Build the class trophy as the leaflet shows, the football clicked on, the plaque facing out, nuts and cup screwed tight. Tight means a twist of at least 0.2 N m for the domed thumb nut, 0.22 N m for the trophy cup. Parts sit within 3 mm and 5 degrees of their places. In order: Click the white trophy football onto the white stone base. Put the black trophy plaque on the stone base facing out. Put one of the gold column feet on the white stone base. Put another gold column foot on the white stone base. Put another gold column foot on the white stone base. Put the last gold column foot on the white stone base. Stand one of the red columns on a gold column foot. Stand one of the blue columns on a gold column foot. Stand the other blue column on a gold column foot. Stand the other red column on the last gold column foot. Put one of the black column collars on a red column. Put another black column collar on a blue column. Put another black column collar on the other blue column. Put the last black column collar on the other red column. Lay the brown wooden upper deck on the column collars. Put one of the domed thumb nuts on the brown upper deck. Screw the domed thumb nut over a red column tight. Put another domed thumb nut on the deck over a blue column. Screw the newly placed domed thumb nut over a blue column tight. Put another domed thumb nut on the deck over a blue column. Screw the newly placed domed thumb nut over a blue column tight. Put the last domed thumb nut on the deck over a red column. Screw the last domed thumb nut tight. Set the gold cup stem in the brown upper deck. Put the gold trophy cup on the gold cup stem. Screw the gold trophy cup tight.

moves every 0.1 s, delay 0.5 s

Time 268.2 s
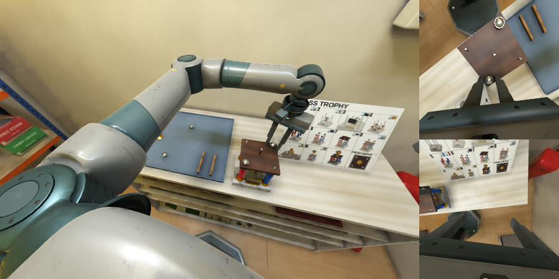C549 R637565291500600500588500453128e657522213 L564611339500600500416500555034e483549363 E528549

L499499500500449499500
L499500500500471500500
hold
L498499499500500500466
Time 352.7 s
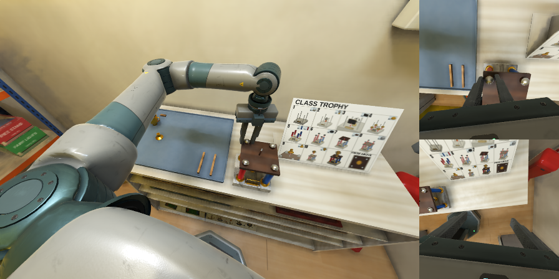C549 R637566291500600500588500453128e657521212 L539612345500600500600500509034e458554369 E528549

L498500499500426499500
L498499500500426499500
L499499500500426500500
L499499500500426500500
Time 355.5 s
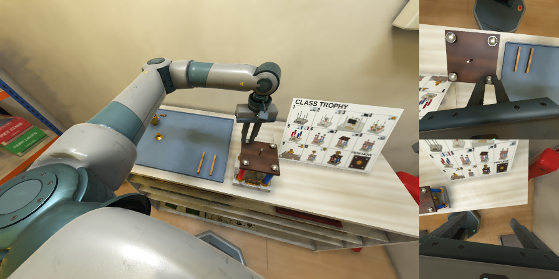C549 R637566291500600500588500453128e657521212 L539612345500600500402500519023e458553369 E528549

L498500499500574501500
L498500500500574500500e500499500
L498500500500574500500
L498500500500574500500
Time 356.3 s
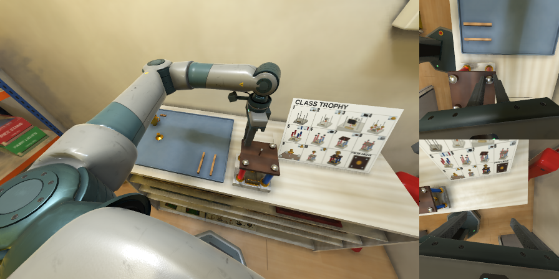C549 R637566291500600500588500453128e657521212 L539612345500600500516500599023e458554369 E528549

L498500500500574500500
L498500500500574500500
L498500500501574500500
L498500500501574500500
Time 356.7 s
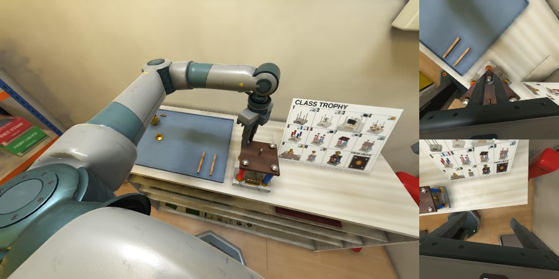C549 R637566291500600500588500453128e657521212 L539612345500600500588500547023e457554369 E528549

L498500500501574500500
L498500500500574500500e501498500
L498500500500574500500
L498500500501571500500
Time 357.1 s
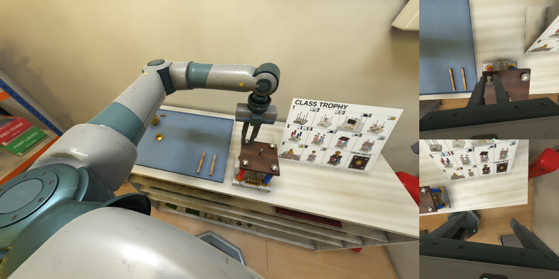C549 R637566291500600500588500453128e657521212 L539612345500600500597500476023e458554369 E528549

L498500500501552500500
hold
hold
hold
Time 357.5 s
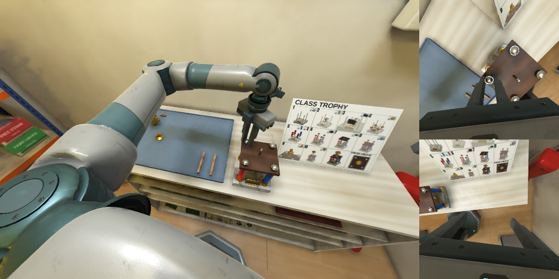C549 R637566291500600500588500453128e657521212 L539612345500600500540500408023e457554369 E528549

hold
hold
L498500500500477500515
L498500500500454500511
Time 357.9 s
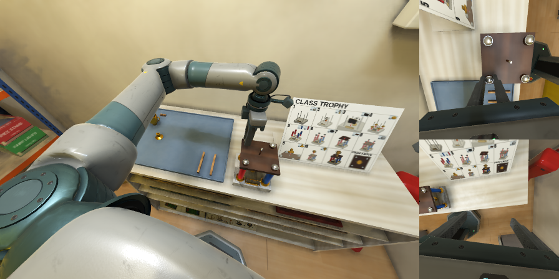C549 R637565291500600500588500453128e657521212 L539611345500600500488500401023e457553369 E528549

L498500500500436500500
L499499499501429500500
L499499499500427500500
L499499499500426500500e501498500
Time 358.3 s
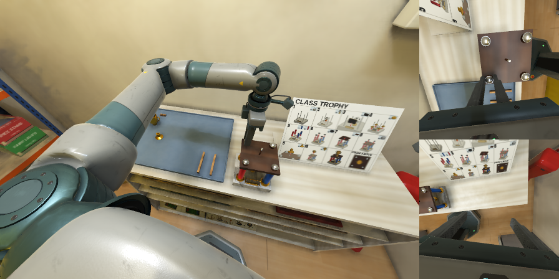C549 R637565291500600500588500453128e657521212 L539611345500600500485500401023e457553369 E528549

L499499499500426500500
L499499500500426500500
L499499499500426499500
L499499499500426499500
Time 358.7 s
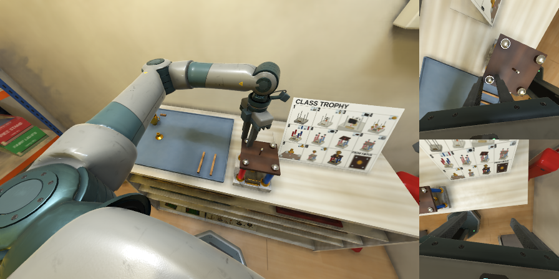C549 R637565291500600500588500453128e657521212 L539612345500600500541500409034e458554369 E528549

L499499499500426499500
L498499500500426500500
L498499500500426500500e501500500
L499499500500426500500
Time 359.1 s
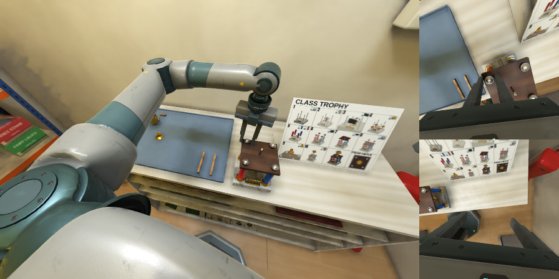C549 R637565291500600500588500453128e657521212 L539612345500600500595500468034e458553369 E528549

L499499499500426499500
L499499499500426499500
L498499499500426499500
L498500500500426500500e500499500
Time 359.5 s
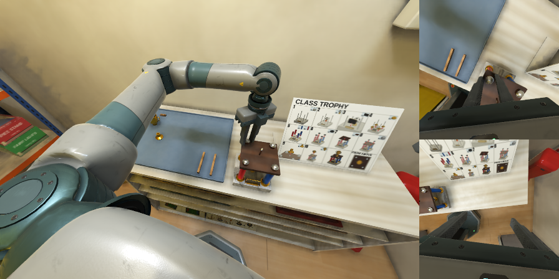C549 R637565291500600500588500453128e657521212 L539612345500600500588500548034e458554369 E528549

L499500500500426500500
L499499500500426500500
L499499499500426499500
L499499499500426499500
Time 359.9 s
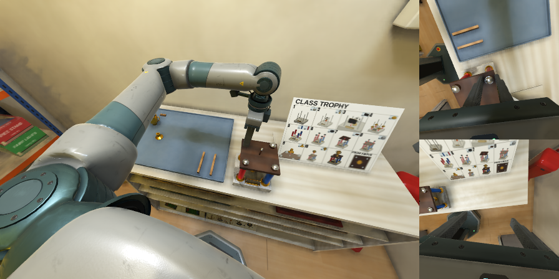C549 R637565291500600500588500453128e657521212 L539611345500600500525500597034e458553369 E528549

L498499499500426500500
L499499499500426500500e502499500
L499499499500426500500
L499499500500426500500
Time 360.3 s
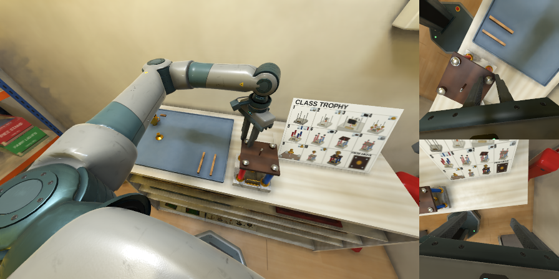C549 R637566291500600500588500453128e657521212 L539612345500600500446500584034e458554369 E528549

L499499500500426500500
L498500500500429500500
L498500499500448500500
hold
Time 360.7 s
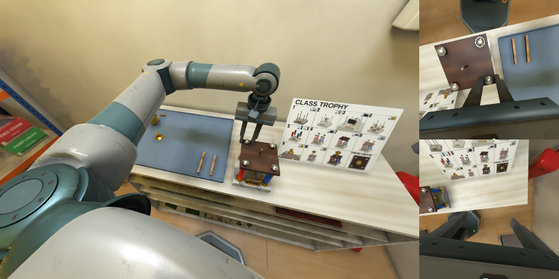C549 R637566291500600500588500453128e658521212 L539612345500600500402500518034e458554369 E528549

L499499499500488500500
L499499500500500500466
L499499500500522500500
L498499499500545500500
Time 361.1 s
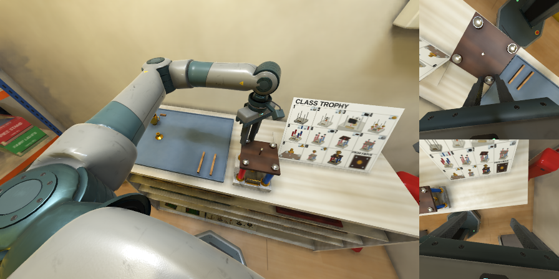C549 R637565291500600500588500453128e657521212 L539611345500600500420500440034e458553369 E528549

L498499499500562500500e500499500
L498499499500570500500
L498499499500573500500
L498499499500574500500
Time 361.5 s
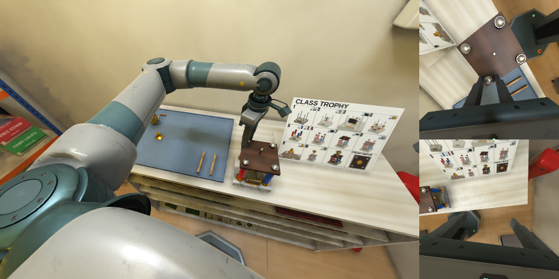C549 R637565291500600500588500453128e657521212 L539612345500600500437500422024e458553369 E528549

L498499499500574500500
L498499499500574500500
L498499499500574500500
L498499499500574500500e500500500
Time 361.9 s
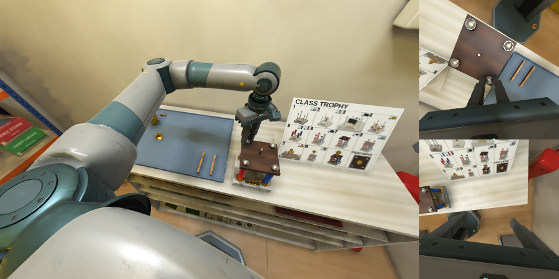C549 R637565291500600500588500453128e657521212 L539612345500600500405500469024e458553369 E528549

L498499499500574500500
L498499499500574500500
L498499499500574500500
L498499499500574500500
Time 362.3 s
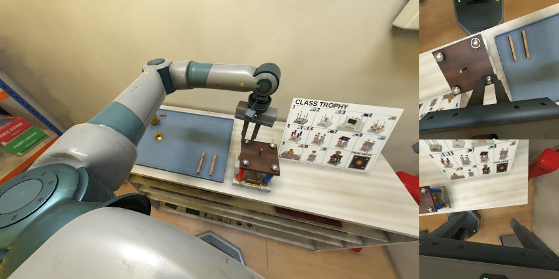C549 R637565291500600500588500453128e657521212 L539612345500600500412500548024e458554369 E528549

L498499500500574500500
L498499500500574500500
L498499500500574501500
L498499500500574501500e502498500
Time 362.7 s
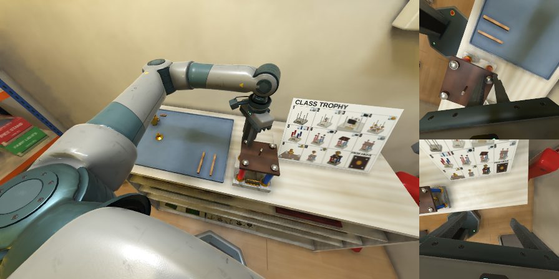C549 R637566291500600500588500453128e657521212 L539613345500600500485500599024e458554369 E528549

L498499500500574501500
L498499500500574500500
L498499500500574500500
L498499500501575500500
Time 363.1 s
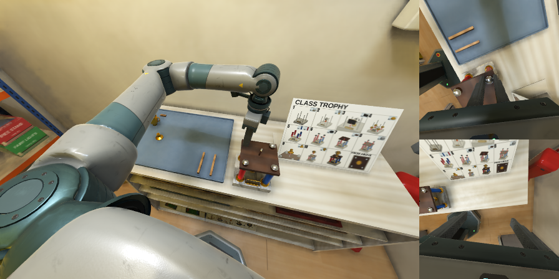C549 R637566291500600500588500453128e657521212 L539613345501600500554499584024e457555369 E528549

L498499500501575500500
L498499500501574500500
L498499500501574500500
L498499500501574500500e501497500
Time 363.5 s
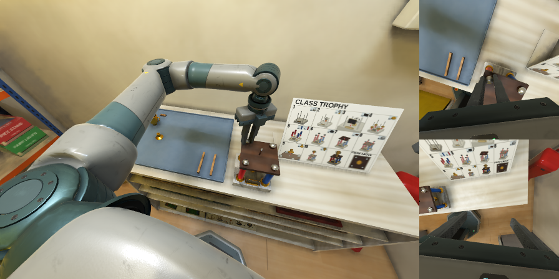C549 R637565291500600500588500453128e657521212 L539612345500600500598500518024e457554369 E528549

L498499500501574501500
L498500500501570501500
L498499500501551501500
L498499500500530500500
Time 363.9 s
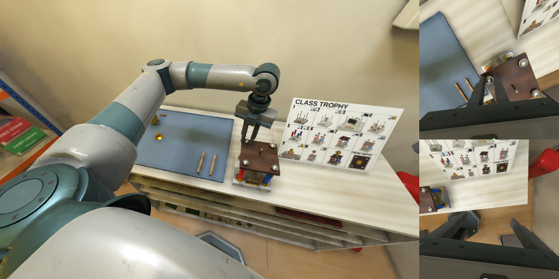C549 R637565291500600500588500453128e657521212 L539612345501600500573500432024e457554369 E528549

hold
hold
hold
hold
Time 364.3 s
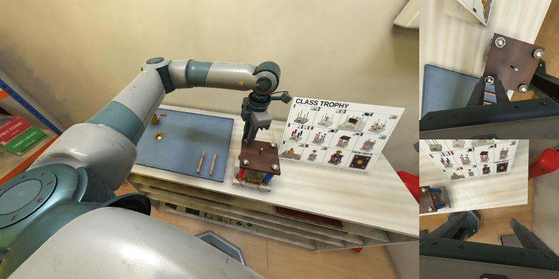C549 R637564291500600500588500453128e657521212 L539611345500600500502500400024e457553369 E528549

hold
L499499499500476500514
L499499499500453500510
L499499499500435500500
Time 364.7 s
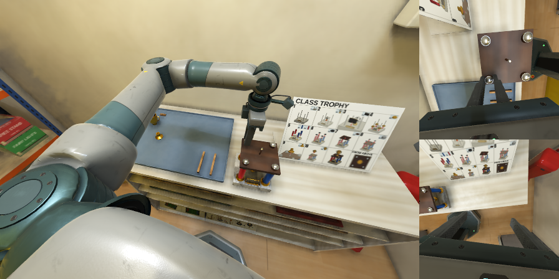C549 R637564291500600500588500453128e657521212 L539611345500600500485500401024e457553369 E528549

L499499499500429500500
L499499500500427500500
L499499500500427500500
L498499500500426500500e500498500
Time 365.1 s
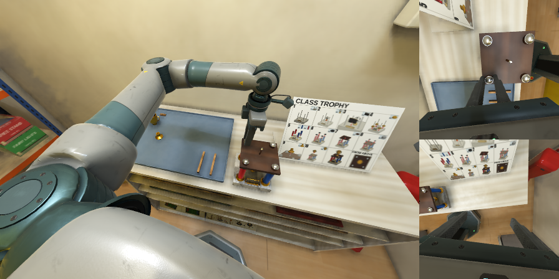C549 R637564291500600500588500453128e657521212 L539611345500600500496500400037e457553369 E528549

L498499499500426499500
L498498499500426499500
L499499499500426499500
L499499499500426500500
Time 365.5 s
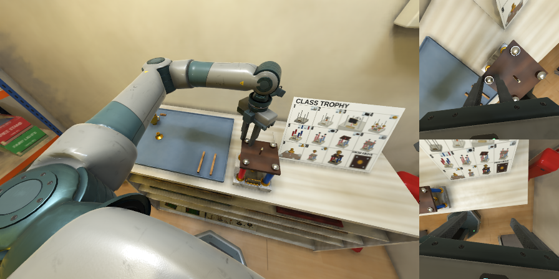C549 R637564291500600500588500453128e657521212 L539611345500600500567500426034e458553369 E528549

L499499500500426500500
L499499499500426500500
L499499499500426499500
L498499499500426499500e499500500
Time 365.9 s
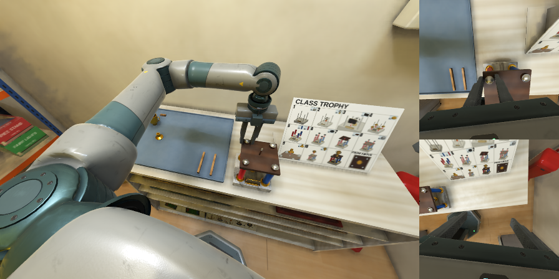C549 R637565291500600500588500453128e657521212 L539612345500600500600500498034e458553369 E528549

L498499500500426499500
L498499500500426500500
L499500500500426500500
L499500499500426500500
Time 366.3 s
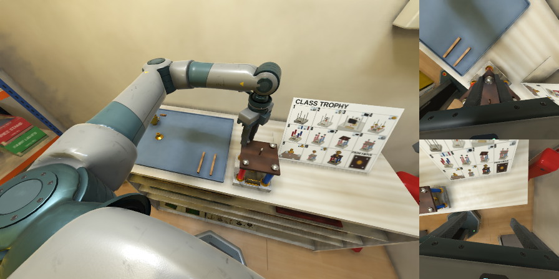C549 R637565291500600500588500453128e657521212 L539612345500600500569500572034e458553369 E528549

L499499499500426499500e500497500
L499499499500426499500
L498499500500426500500
L499499500500426500500
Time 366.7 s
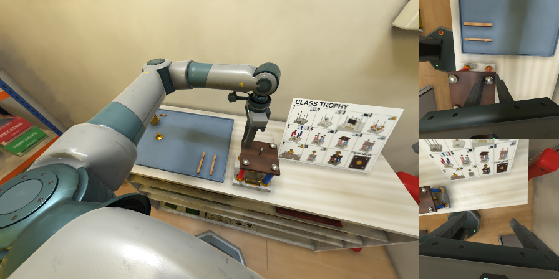C549 R637565291500600500588500453128e658521212 L539612345500600500494500600034e458554369 E528549

L499499500500426500500
L499499499500426500500
L499499499500426500500
L498499499500426500500
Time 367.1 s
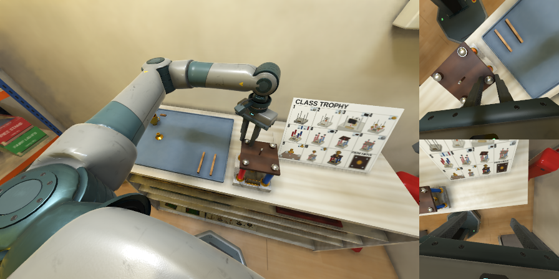C549 R637565291500600500588500453128e657521212 L539612345500600500423500564034e458553369 E528549

L498499500500429500500
L498499500500448500500
hold
hold
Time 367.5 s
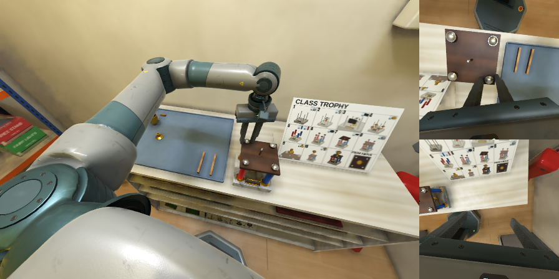C549 R637565291500600500588500453128e657521212 L539612345500600500401500487034e458553369 E528549

L499500499500500500466
L499500499500522500500
L499500499500545500500
L499500499500562500500e501498500
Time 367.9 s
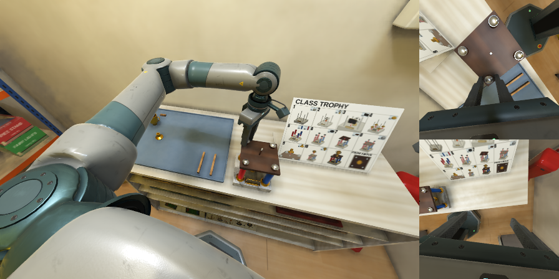C549 R637565291500600500588500453128e657521212 L539612345500600500433500426034e458553369 E528549

L499500499500570500500
L499500499500573500500
L498500499500574500500
L498500499500574500500
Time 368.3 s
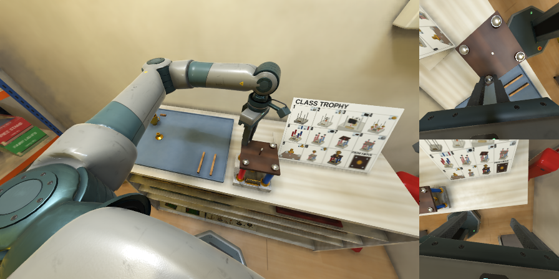C549 R637565291500600500588500453128e657521212 L539612345500600500429500430024e458553369 E528549

L498500499500574500500
L498500499500574500500
L498500499500574500500
L498500499500574500500
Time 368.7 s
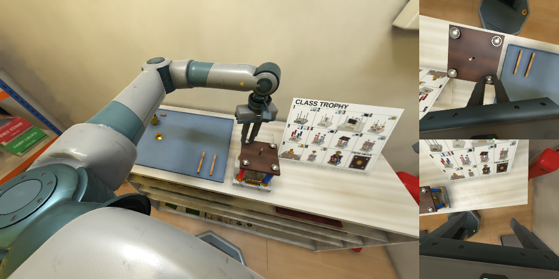C549 R637565291500600500588500453128e657521212 L539612345500600500400500499024e458553369 E528549

L498500499500574500500
L497500499500574500500e500498500
L497500499500574500500
L497500499500574500500
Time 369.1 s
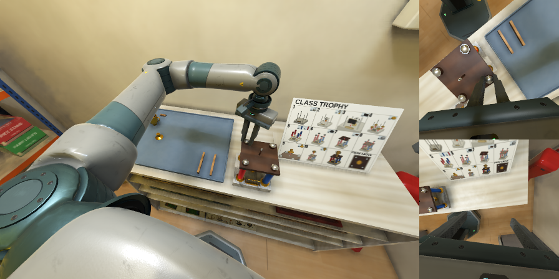C549 R637565291500600500588500453128e657521212 L539612345500600500431500572024e458553369 E528549

L497500500500574500500
L497500500501575500500
L497500500501574500500
L498500500501574500500
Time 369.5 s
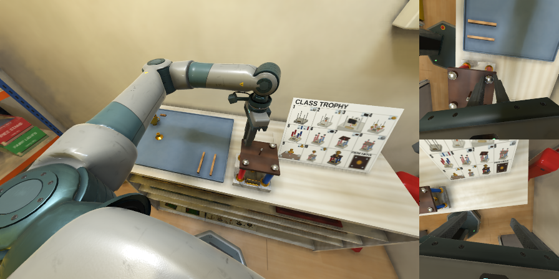C549 R637565291500600500588500453128e657521212 L539612345500600500506500600024e458554369 E528549

L498500500501574500500
L498500500501574500500
L498500500500574500500e500499500
L498500501500574500500
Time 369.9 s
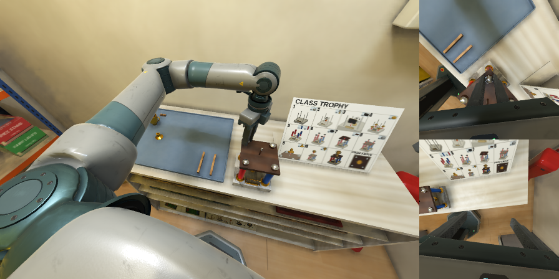C549 R637565291500600500588500453128e657521212 L539612345500600500577500563024e457553369 E528549

L498500500500574500500
L498500500501574500500
L499500500501574500500
L499500500501574500500
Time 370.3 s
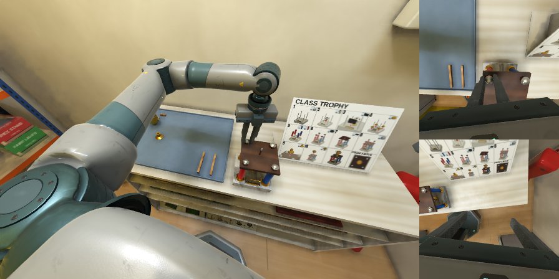C549 R637565291500600500588500453128e657521212 L539612345500600500599500487024e458554369 E528549

L499500500501571500500
L499500500501552500500
hold
L499500500501512500500
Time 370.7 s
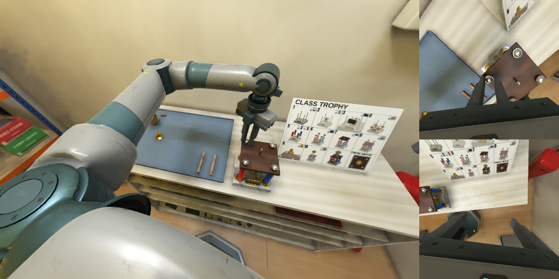C549 R637565291500600500588500453128e657521212 L539612345500600500558500418024e457554369 E528549

hold
hold
hold
hold
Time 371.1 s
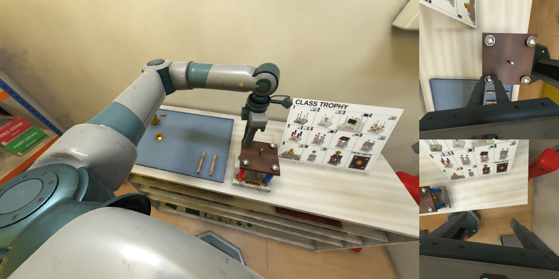C549 R637565291500600500588500453128e658521212 L539612345500600500491500400024e458554369 E528549

L499500499500476500515
L499500499500452500510e501497500
L499500499500433500500
L499499500501426500500
L498499500500424500500
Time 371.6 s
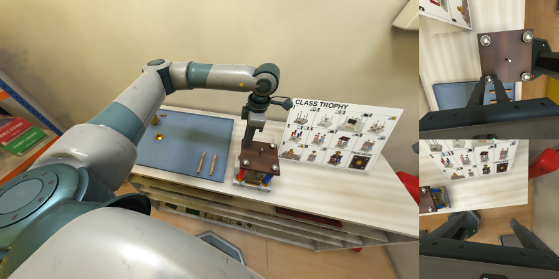C549 R637565291500600500588500453128e658521212 L539612345500600500485500401024e458554369 E528549

L499499500500423500500
L499499500500423499500
L499499499500423499500
L498499499500423499500
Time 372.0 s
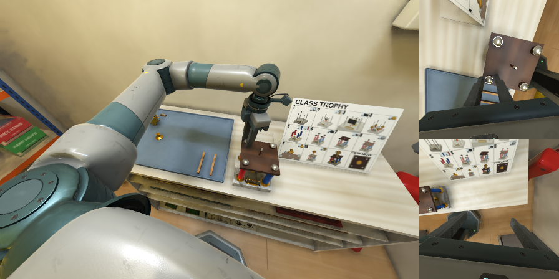C549 R637565291500600500588500453128e657521212 L539613345500600500524500403034e458554369 E528549

L498499499500423500500
L498499500500423500500e501500500
L499499500500423500500
L499499500500423499500
